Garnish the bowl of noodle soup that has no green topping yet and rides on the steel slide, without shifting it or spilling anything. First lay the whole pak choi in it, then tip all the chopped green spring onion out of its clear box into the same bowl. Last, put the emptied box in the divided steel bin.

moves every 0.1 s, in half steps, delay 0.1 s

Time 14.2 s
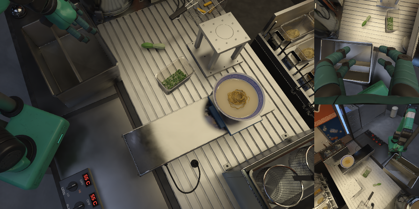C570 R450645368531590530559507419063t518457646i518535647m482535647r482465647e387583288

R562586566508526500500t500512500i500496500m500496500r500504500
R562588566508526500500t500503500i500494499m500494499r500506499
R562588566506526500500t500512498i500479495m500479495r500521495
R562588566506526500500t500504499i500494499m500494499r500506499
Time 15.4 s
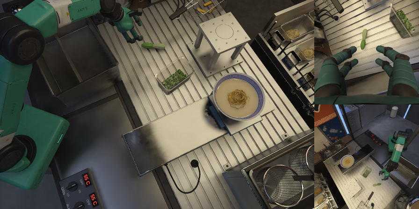C570 R487698405539590521510518402046t518469647i518531647m482531647r482469647e420617334

R556596553506520507500
R550594546504516505500
R540578532503512503500
R526554520502506501500
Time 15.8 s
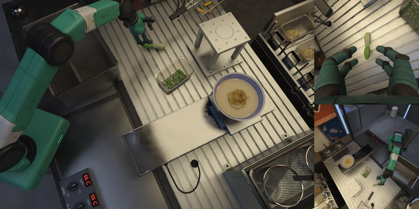C570 R497716414538591518498520402046t518469647i518531647m482531647r482469647e430638344

R513528509
R505514503
R502508501
hold
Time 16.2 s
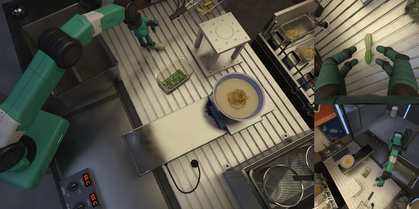C570 R499720415538591519497521402046t518469647i518531647m482531647r482469647e431643345

hold
hold
hold
R501510504
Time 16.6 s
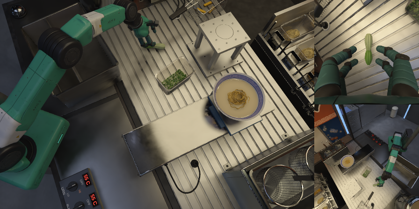C570 R499720415538591519497521402046t518469647i518531647m482531647r482469647e431643345

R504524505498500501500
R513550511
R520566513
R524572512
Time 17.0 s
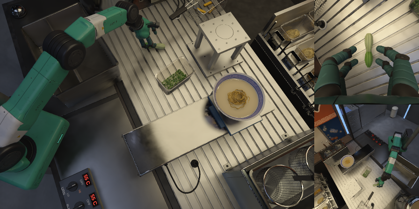C570 R501728417537591518497520402046t518469647i518531647m482531647r482469647e433651348

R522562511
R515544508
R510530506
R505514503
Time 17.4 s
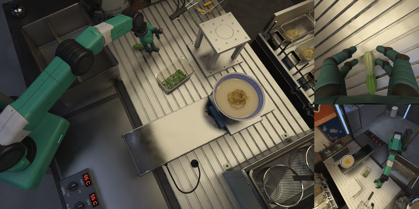C570 R504738418537591518497520402046t518469647i518531647m482531647r482469647e436663349

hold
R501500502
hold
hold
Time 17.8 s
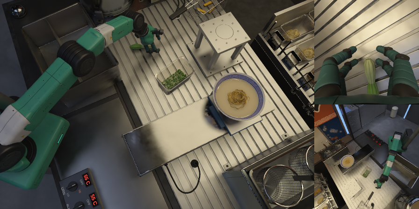C570 R504739418537591518497521402046t518469647i518531647m482531647r482469647e436664349

hold
R498488499m500499500r500501500
R491474496498500499500
R475460492493494496500
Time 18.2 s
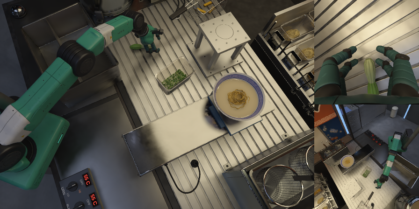C570 R504736418538591518497520402046t518469647i518531647m482531647r482470647e435662349

R454462490483490492500
R433476491478484487500
R422498497475482486500
R438524501480484489500
